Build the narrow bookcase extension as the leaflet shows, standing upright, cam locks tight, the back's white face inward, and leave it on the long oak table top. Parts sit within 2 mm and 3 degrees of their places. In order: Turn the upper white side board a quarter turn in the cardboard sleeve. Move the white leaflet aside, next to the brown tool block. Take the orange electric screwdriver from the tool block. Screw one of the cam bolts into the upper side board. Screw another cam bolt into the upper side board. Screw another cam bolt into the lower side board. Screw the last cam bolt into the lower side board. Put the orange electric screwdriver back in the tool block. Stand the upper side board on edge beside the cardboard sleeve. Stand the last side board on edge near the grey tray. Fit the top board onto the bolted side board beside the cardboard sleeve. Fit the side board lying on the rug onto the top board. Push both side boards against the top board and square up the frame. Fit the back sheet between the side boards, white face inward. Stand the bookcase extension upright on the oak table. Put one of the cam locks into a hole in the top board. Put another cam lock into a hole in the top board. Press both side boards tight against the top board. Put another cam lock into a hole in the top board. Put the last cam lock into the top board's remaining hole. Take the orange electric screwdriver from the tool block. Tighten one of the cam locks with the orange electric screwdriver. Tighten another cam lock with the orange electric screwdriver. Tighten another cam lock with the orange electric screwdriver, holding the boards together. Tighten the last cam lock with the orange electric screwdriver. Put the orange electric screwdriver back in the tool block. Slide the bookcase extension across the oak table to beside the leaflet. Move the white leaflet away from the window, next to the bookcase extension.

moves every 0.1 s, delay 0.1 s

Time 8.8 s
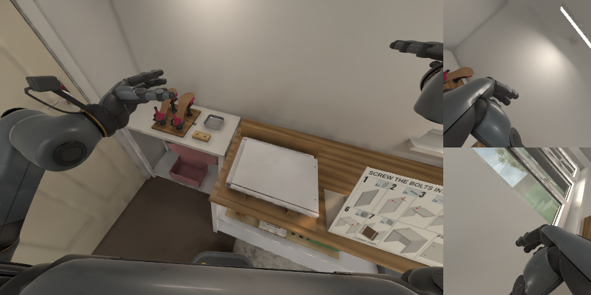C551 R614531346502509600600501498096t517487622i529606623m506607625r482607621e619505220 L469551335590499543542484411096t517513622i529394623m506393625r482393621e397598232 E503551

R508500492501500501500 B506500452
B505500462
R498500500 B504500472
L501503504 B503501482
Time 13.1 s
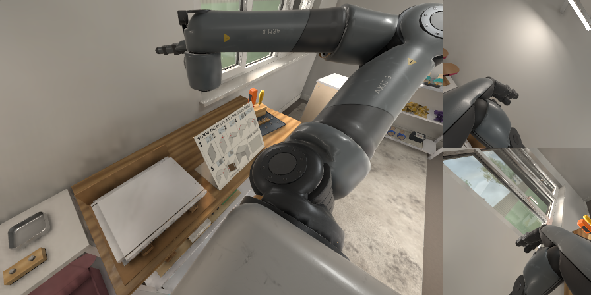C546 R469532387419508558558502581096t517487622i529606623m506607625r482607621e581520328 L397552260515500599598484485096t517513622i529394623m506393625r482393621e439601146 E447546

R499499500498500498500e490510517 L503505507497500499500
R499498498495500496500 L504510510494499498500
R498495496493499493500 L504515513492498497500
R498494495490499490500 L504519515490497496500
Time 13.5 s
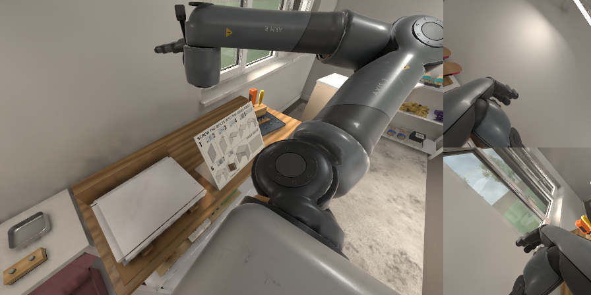C546 R469532386419513558558503581096t517487622i529606623m506607625r482607621e581524330 L397554261514503599598483486096t517513622i529394623m506393625r482393621e437600146 E447546

R497493494488499489500 L505523517488497495500
R496494493487498488500 L506526519486497495500
R495500492486498487500 L505529520485496494500
R495508491486498487500 L505529521485496494500
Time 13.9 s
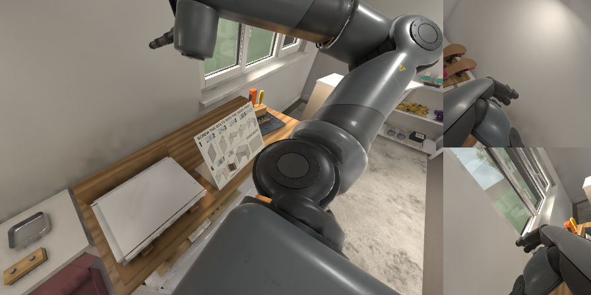C546 R467529382422534552558508581096t517487622i529606623m506607625r482607621e579524332 L398564267510518598597475495096t517513622i529394623m506393625r482393621e429596149 E447546

R495518491486498487500 L505529521485496494500
R495525491486499487500 L504529520485496494500
R495534492486499487500 L504528520485496494500
R495540491487498487500 L504528520485495494500
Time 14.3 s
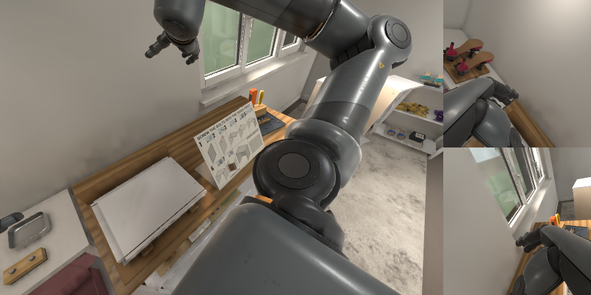C546 R464535377430559541559514580096t517487622i529606623m506607625r482607621e573525338 L400577273506538592594466508096t517513622i529394623m506393625r482393621e416591158 E447546

R494544491487498487500 L505529520485495494500
R494545491486499487500 L505529520485496494500
R494546491486499487500 L504529520485496494500
R494547491486499488500e460510522 L503529519485496494500
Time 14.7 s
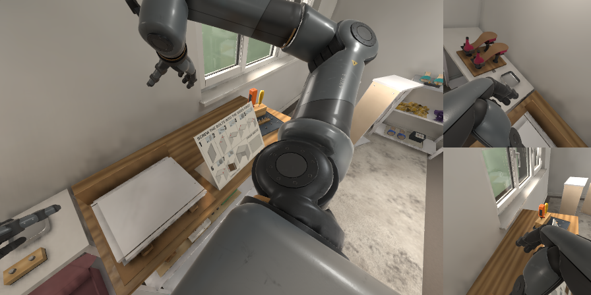C546 R462553371443578526560518578096t517487622i529606623m506607625r482607621e565527345 L401590280505557582590462522096t517513622i529394623m506393625r482393621e407590174 E447546

R494550490486499488500e460511520 L504529519485496495500e493494515
R494550491487498489500 L504529520485496495500e489485514
R495552492489498490500 L503529520485495494500e488480513
R495553493490499491500 L503529519485495494500e489480512
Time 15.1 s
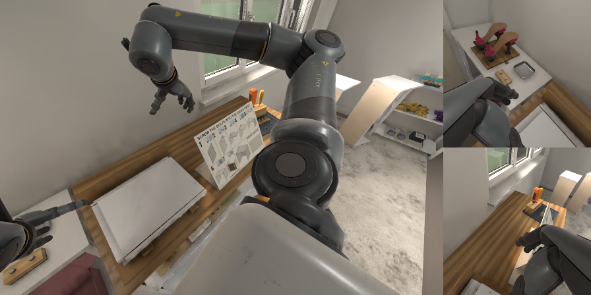C546 R459574366458590508563523575096t517487622i529606623m506607625r482607621e555532351 L403602288505574567585461536096t517513622i529394623m506393625r482393621e402588190 E447546

R496554494492500493500 L503529519486496494500e491480514
R496554495493500494500 L503529519486496494500e493482515
R496553495493499495500 L503529518486496494500e495483516
R497553495494499495500 L503529518485496494500e497484518
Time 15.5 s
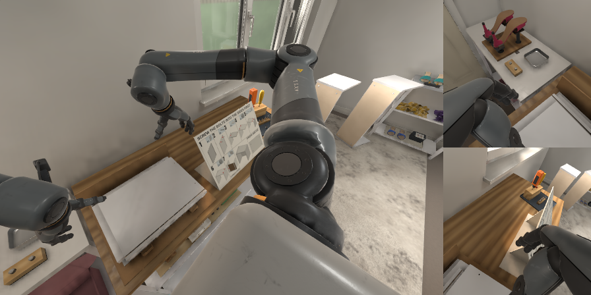C546 R458598362469595496565524572096t517487622i529606623m506607625r482607621e547539355 L404616295508586550578463550096t517513622i529394623m506393625r482393621e399580205 E447546

R497553495494500495500 L502530519485495494500e499485520
R497553495494500495500 L502530519486495495500e502490519
R497553496495499495500 L501532518487496495500e505495519
R497552495495499496500 L501533516488496495500e507499518
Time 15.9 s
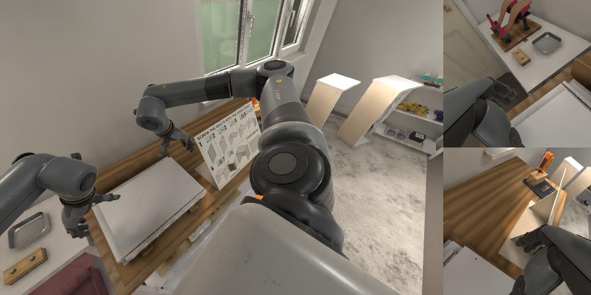C546 R456621359477596487566525570096t517487622i529606623m506607625r482607621e539548357 L406628302513594531571469563096t517513622i529394623m506393625r482393621e401574222 E447546

R498548496496500497500 L501532512491497497500
R499542499 L500530507495499498500
R499531500499500500500 L500525503
R501521500 L500518501
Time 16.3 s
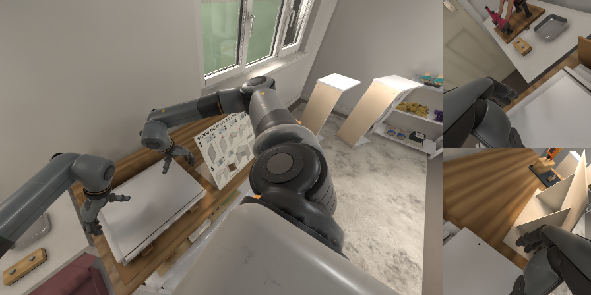C546 R455641357482597482567526569096t517487622i529606623m506607625r482607621e532558357 L406642306518597518567475569096t517513622i529394623m506393625r482393621e407576233 E447546

R501511500 L500510501
R501505501
hold
hold
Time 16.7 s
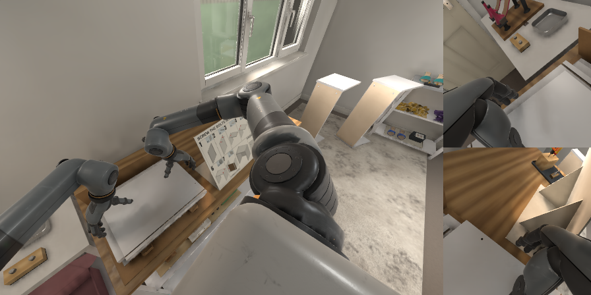C546 R455647357482597481567526569096t517487622i529606623m506607625r482607621e531561357 L406647306518597518567474569096t517513622i529394623m506393625r482393621e408577234 E447546

hold
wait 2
R501503501 L500502504
hold
hold
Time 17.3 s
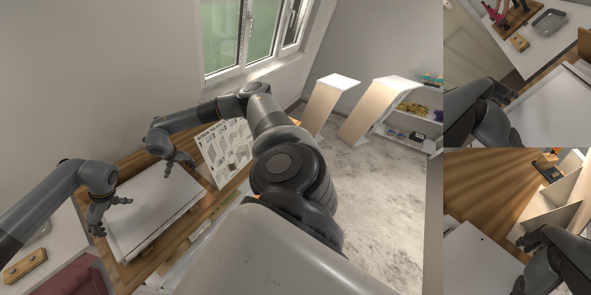C546 R455647357482597482567526569096t517487622i529606623m506607625r482607621e531561357 L406647306518597518567474569096t517513622i529394623m506393625r482393621e408577234 E447546

hold
R501508501m500499500r500499500 L503507503i500501500m500501500r500501500
R501514501m500499500 L505513504i500501500m500501500r500502500
R501518501t500504501i500498501r500499500 L506516505t500496501i500502500
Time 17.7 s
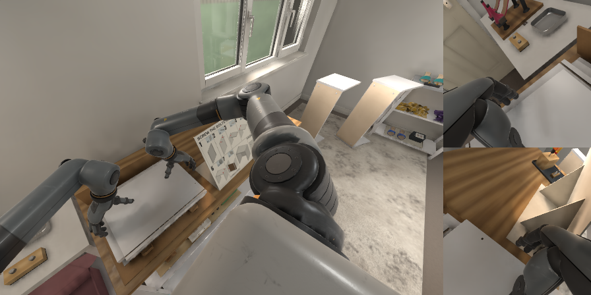C546 R456649357482597482567526570096t517487622i529606623m506607625r482606621e530561357 L407649307518597518567474569096t517513622i529395624m506393625r482394621e408578235 E447546

R501518501t500501501m500499500r500499500 L506515507t500499500
R500515498t500504501m500499500 L506512508t500499500i500500501m500501500
R498511496t500499500 L509509509i500502501
R495506495 L510506510m500503500
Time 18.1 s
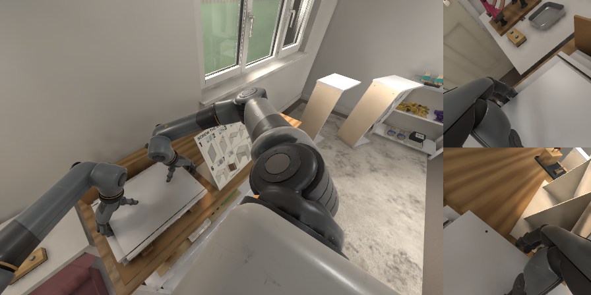C546 R455655356482597481567526570096t517490623i529604624m506606625r482605621e529565357 L409654308518597518567475570096t517511622i529393623m506392624r482394621e411580237 E447546

R493503494 L511504512i500505502m500504501
R491502492 L512503514m500505501r500503501
R490500490 L512501514i499508503m500507502
R490496491i499491503m500494501r500496501 L511498512i499512504m500510502r501507502
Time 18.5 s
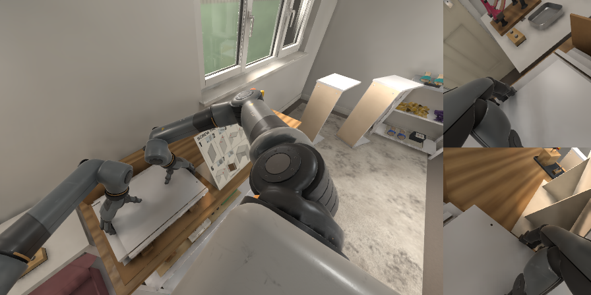C546 R454656355483597483568524569096t517489622i530612621m506611623r482609620e526566356 L411654311516597516567477570096t517511622i530387621m506388623r482389619e413580240 E447546

R492492492i499488505m500491502r501493502 L510494510i498515505m500512502r501509503
R493489492i498485506m500488502r501491503 L510490509i498517506m500514503r501511503
R493488491i498483506m500487502r501489503 L510488509i498518506m500516503r501512503
Ri498481507m500485503r501488503 L511491509i498519506m500517503r501513503
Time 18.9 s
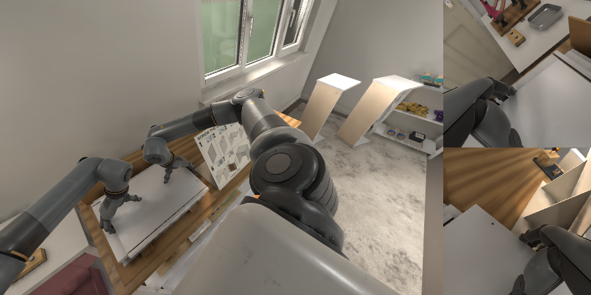C546 R454653354483597483568524569096t517489622i530614620m506613623r482611619e527565356 L411652311517597517567477570096t517511622i530388621m506388623r482389619e414579240 E447546

R492496491i498479507m500485502r501488503 Li498521506m500518502r501514504
Ri498478507m500485502r501488503 Li498522506m500519502r501515504
Ri498478507m500484502r501487503 L512497510i498522506m500519502r501515504
Ri498477507m500483502r501487503 Lm500519502r501515503
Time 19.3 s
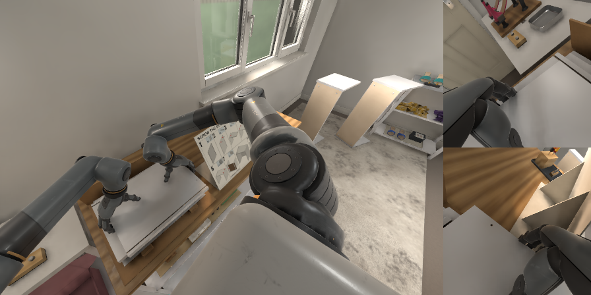C546 R454652355483597483568524569096t517489622i530611622m506610624r482609620e527564356 L411651310516597516567477570096t517511622i529391622m506390624r482391620e413579240 E447546

Ri498476507m500483502r501487503 Lm500520502r501516503
Ri498476506m500483501r501487502 Lm500520502
R488498489497497502500i498476506 L515497510503499498500m500521502r502516503
R485498491497494502500i498476506m500484501 L518497508503496498500
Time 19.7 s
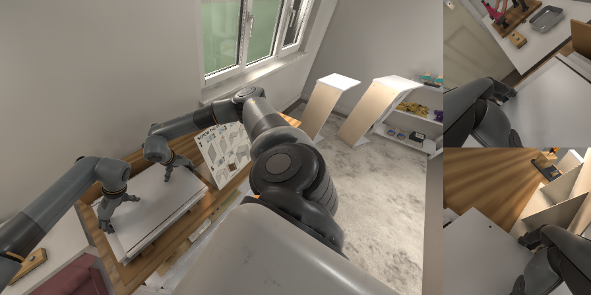C546 R455652355484597484568523569096t517489622i529607623m506606625r482605621e528564356 L410651310516597516567477571096t517511622i529391622m506391624r482392620e413579240 E447546

R483498490497490502500i498476506m500485501 L522497503503493498500m500522502r502517503
R483498489497486502500i498476505 L527496499503489498500m500522502
R483498487498484502500r501490502 L533496495503486498500m500523502r502518503
R484498484498482502500i498476505m500485501 L537497492503484498500m500523501
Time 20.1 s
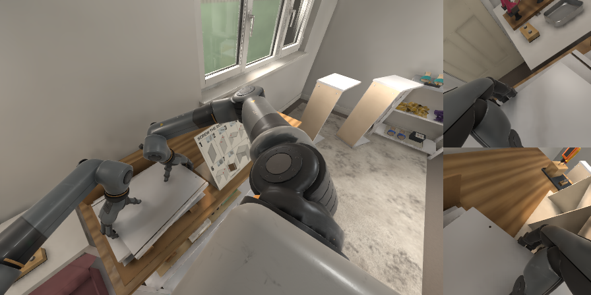C546 R453652357487597481558523578096t517489622i529606624m506606624r482604621e527564356 L415651306513597519556477579096t517511622i529392623m506392624r482393620e412580237 E447546

R485499480497481502500 L539497491503483498500m500524501r502518503e489501483
R486500478496480502500m500484501 L540496491503482498500r502519503e487494486
R485500477496480502500i497475505 L539496493503482498500m500525501e489495487
R484500477497481501500i497474505 L536497496503482498500e491496488
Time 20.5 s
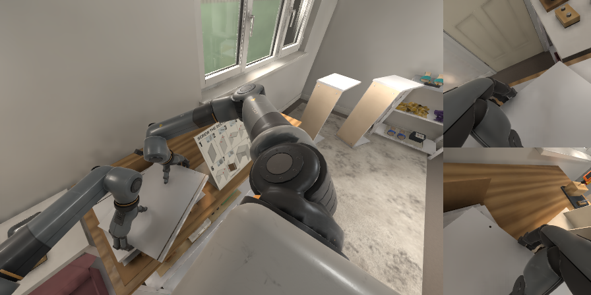C546 R450652355492597478535523591096t517489622i529606623m506606624r482605621e527562356 L427651296508597521534477591096t517511622i529392622m506392624r482393620e410581234 E447546

R482500478497481501500 L532497500503482499500m500526501e492495490
R480501480496480501500m500483501 L528497504503482499500r502519504e494499491
R478501480496480501500i497474505 L524497508503482499500m500526501e495504490
R478501479496481500500 L522497510504481499500m500526500r502519503
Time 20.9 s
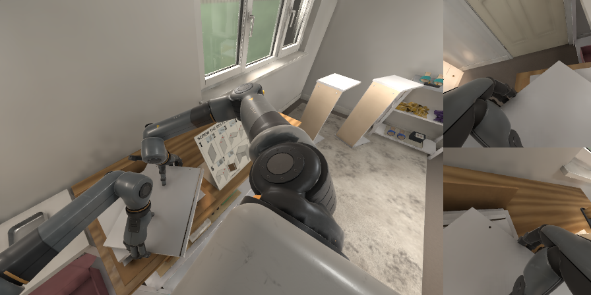C546 R444651354498597477510523597096t517489622i529606624m506606624r482605621e525562356 L438651291502597522510478597096t517511622i529392623m506393624r482395621e410581234 E447546

R476501475496481500500 L518497509504481499500m500526500
R473502470497481500500 L512497506504481500500
R470503463497481500500m500482501 L506497501503481500500m500526500
R467502458496481499500 L501497498503480500500m500526500
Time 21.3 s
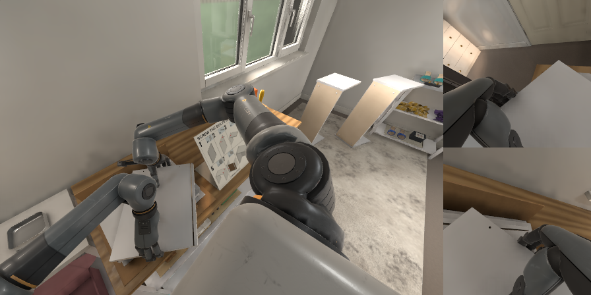C546 R433651351504597477484523596096t517489622i529606624m506606624r482605621e520562355 L444651289496597523484477596096t517511622i529393623m506394624r482396621e411585233 E447546

R465502455496481499500 L496497496503480500500
R465502452497481499500i497475505 L493497495503481501500m500526500r502517502
R468502452497481499500m500482501r501488503 L492498496503481501500
R470502452497481499500 L491498497503480501500r501516502
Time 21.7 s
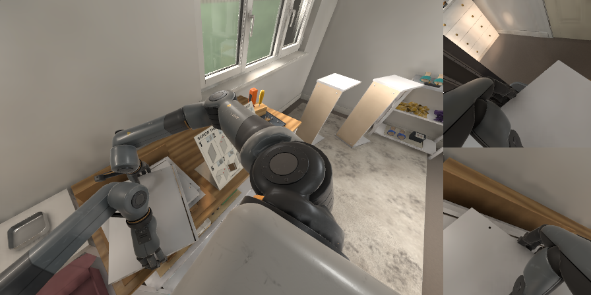C546 R417650339511597479459524588096t517489622i529606624m506606624r482605621e508565352 L445650282490597521459477589096t517511622i529393623m506395624r482397621e409588225 E447546

R475502455498482499500 L492497501503481502500r501515502
R482502460498484499500i498476505m500482501 L494497505503482502500r501514502
R489502467497486499500 L495498508502485502500
R495503473497489499500m500482501r501489502 L495498511502487501500
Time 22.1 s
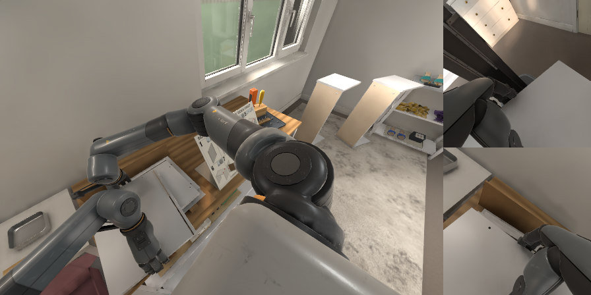C546 R404650327516597482438524575096t517489622i529605624m506605625r482604622e496567347 L445650278485597518439477576096t517511622i529394623m506395625r482397621e408590219 E447546

R500505478498492499500 L495500513503490501500r501513502
R504508482498494498500r501490501 L494503512503493502500
R506511485498496498500m500483500 L493506510502495502500r501512502
R507514487r501491501 L493507509
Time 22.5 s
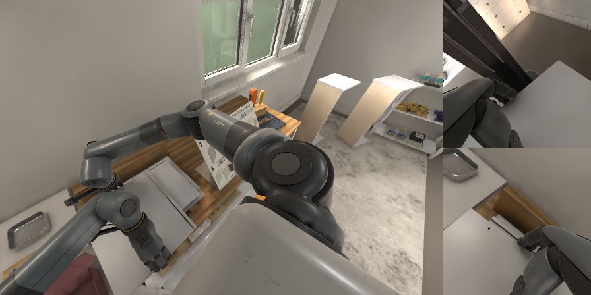C546 R400651323517597484431524568096t517489622i529604624m506604625r482603622e493568344 L446652279484597517431477569096t517511622i529394623m506395625r482397621e408592218 E447546

R505512492m500484500r501492501 L495506506
R502508496i498479504m500485500 L499503501m500524500r501511502
R498502500r501494501 L502498498r501509502
R496497502i498484503m500490500r500497501 L504495496r501505501
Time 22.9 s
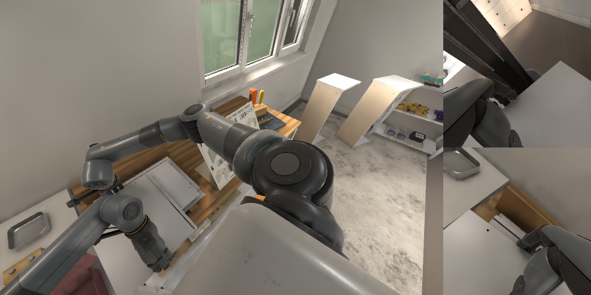C546 R399654324518597483430525567094t517488622i528598626m506599625r483599622e491570343 L447654278483597517431476568093t517511622i528400625m506402625r483403623e409593217 E447546

R496486503i499487502m500493500r500500501 L503486497m500514499r500501500
R498475502i499492501m500498500r499506499 L502475499m500509499r499494499
R501478501i500498500m500505500r499507498 L501477501i500502500m500503500r499490498
R501490502i501515497m500511500r499506498 Li501491498m500488500r499491498
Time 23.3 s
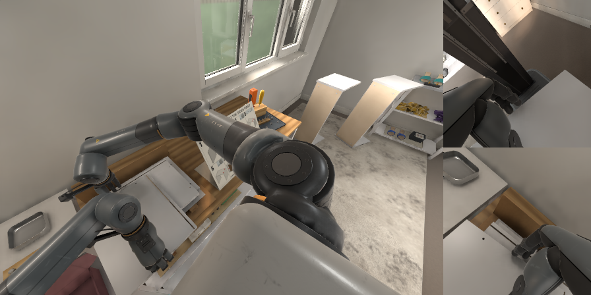C546 R397647325519597482430526567082t517489622i527583629m506592625r483600622e490567343 L448646276482597518430475567082t517511622i527410627m506415625r483403623e407591216 E447546

R501499501i502520496m500512500 Li501486497m500482500
Ri502519496r500502500 Li501487497m500484499
Lm500490499r500499500
hold
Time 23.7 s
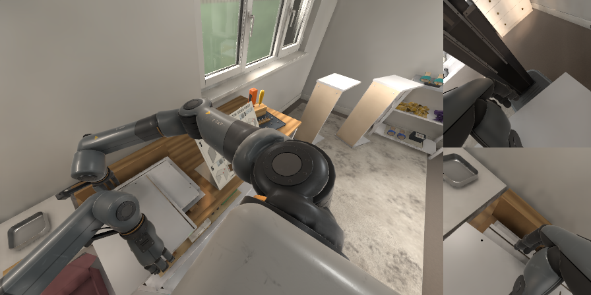C546 R397646325519597482430526567096t517489622i528600625m506604625r482605621e491566343 L449645276482597518430475567096t517511622i529397624m506398625r482396621e407590216 E447546

hold
hold
hold
hold
hold
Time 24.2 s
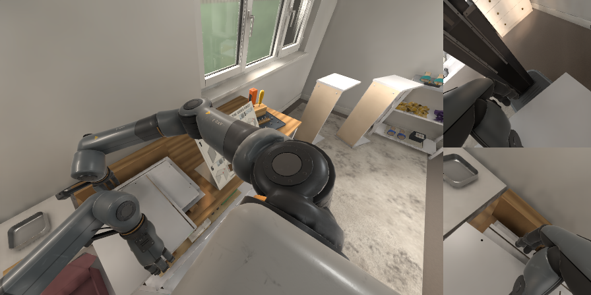C546 R397646325519597482430526567096t517489622i529604624m506605625r482605621e491566343 L448645276482597518430475567096t517511622i529396624m506395624r482395621e407590216 E447546

hold
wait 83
R501495501 L501492501
R501488501 L499482501e492494481
R501481501 L490477501502500502500e488490476
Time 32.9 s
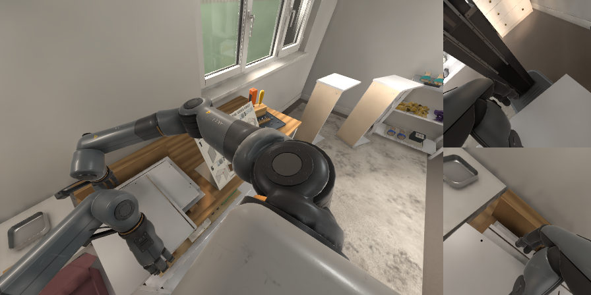C546 R397644325519597482430526567096t517489622i529604624m506605625r482605621e491566344 L449642276482597518430475567096t517511622i529396624m506395624r482395621e406590216 E447546

R502477499500501501500 L480478499505499504500
R502476496499504504500 L466489497508498506500
R502478494498508507500 L455503496510498508500
R502481493498509508500 L450510494510499509500
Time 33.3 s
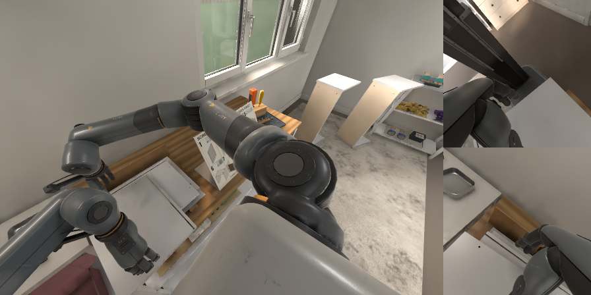C546 R397634323514597481432523570096t517489622i529604624m506605625r482605621e493561346 L437635275475593526431464563096t517511622i529396624m506395624r482395621e402585211 E447546

R502484492498509508500 L450511493510499510500
R503486492497509509500 L450509492509499510500
R503488492497509509500 L450506490509501511500
R503489492498510509500 L451503488508502512500
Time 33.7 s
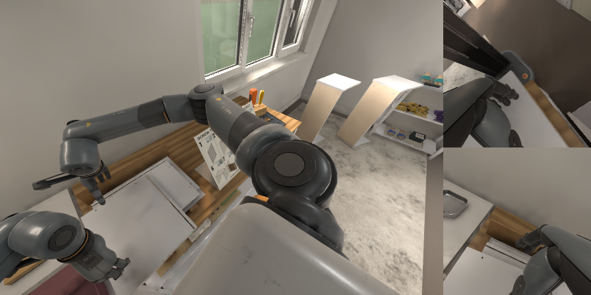C546 R397627320498597477440517578096t517489622i529604624m506605625r482605621e497558349 L414639272461584539437445555096t517511622i529396624m506395624r482395621e398580195 E447546

R503489492498510509500 L453501485507502513500
R503488492498510509500 L453498483506503513500
R503489491497510509500 L454496482505504514500
R503489491498510509500e488503494 L455494480504505515500
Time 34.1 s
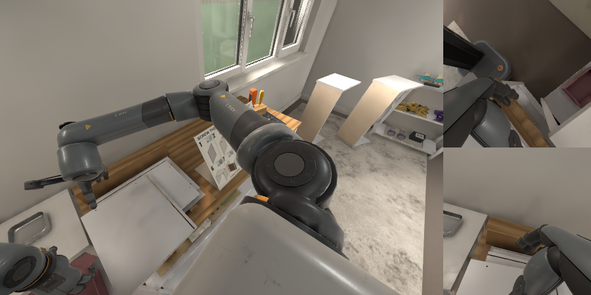C546 R397621315481595476451512586096t517489622i529604624m506605625r482605621e500556350 L392638265448570549452429551096t517511622i529396624m506395624r482395621e398573180 E447546

R503490492498510509500e486503493 L457492478502506515500
R503489491498510510500 L458488475501507515500
R503489491498510510500 L461485473500508516500
R503489491497510509500 L463483472499508517500
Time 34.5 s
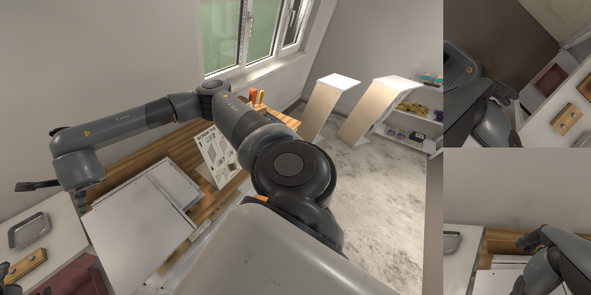C546 R397616311464590477463508593096t517489622i529604624m506605625r482605621e501557351 L372632254439555557475418552096t517511622i529396624m506395624r482395621e401564166 E447546

R503489491497509509500 L466483473498508516500
R503489491498510510500 L470482473497509515500
R503490491498510510500 L474480474495510515500
R502489491498510509500 L478480475494510515500
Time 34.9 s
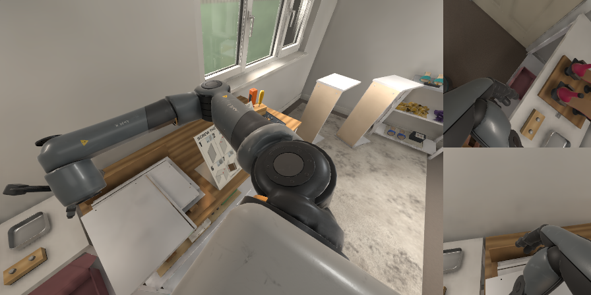C546 R398610306448583481476507597096t517489622i529604624m506605625r482605621e501557351 L357623242435542564503418557096t517511622i529396624m506395624r482395621e407552154 E447546

R503489491498510509500 L481480477494509515500
R503489491498510509500 L485480478493509514500
R503490491498510510500 L486479478491510513500
R503490491497510510500 L489479479491510512500
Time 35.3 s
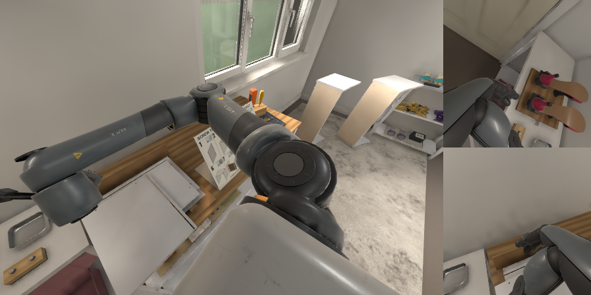C546 R398604302434575488490508599096t517489622i529604624m506605625r482605621e498558349 L349613231437534570529427562096t517511622i529396624m506395624r482395621e414541147 E447546

R503490490497510509500e469498481 L491480480491510512500
R502490490498510509500e466491479 L493481482490510512500
R502490491498510509500e466487478 L495481483489510511500
R502490491498510509500e465485475 L497482484489510510500
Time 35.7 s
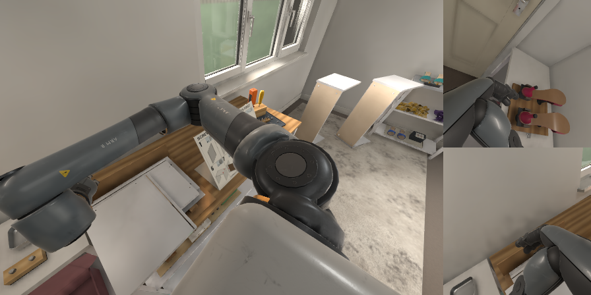C546 R398599297423564496504511599096t517489622i529604624m506605625r482605621e492557346 L345604222442534574551445565096t517511622i529396624m506395624r482395621e423530143 E447546

R503490491498510509500e466487475 L499482485488510510500
R503490491498509509500e467488473 L501482486488511509500
R502491492498508508500e468488472 L501483487488510509500
R501493494499507507500e472488473 L501485488489509508500
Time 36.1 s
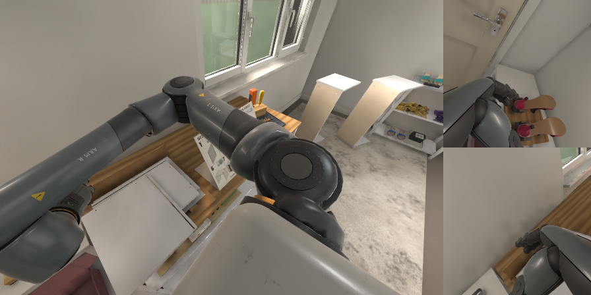C546 R399594293415553506516515598096t517489622i529604624m506605625r482605621e485550341 L345596214449540576569465564096t517511622i529396624m506395624r482395621e432520142 E447546

R501494496499506505500e474491474 L501487491491508507500
R501496497499505504500e477494476 L501490494494506506500
R501497498499504503500e479494477 L500493497496503504500
R501499500499502502500 L500496500498501502500
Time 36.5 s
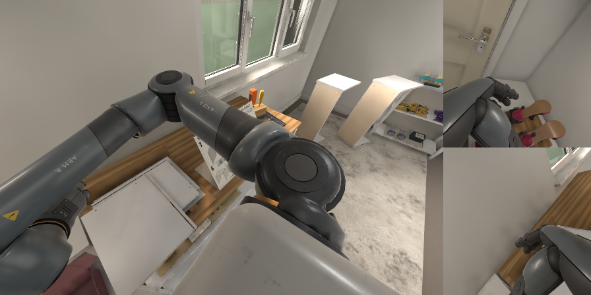C546 R399591290412546513523518596096t517489622i529604624m506605625r482605621e480546336 L345591210453545576578480559096t517511622i529396624m506395624r482395621e439513143 E447546

hold
L500499502500500500500
hold
hold
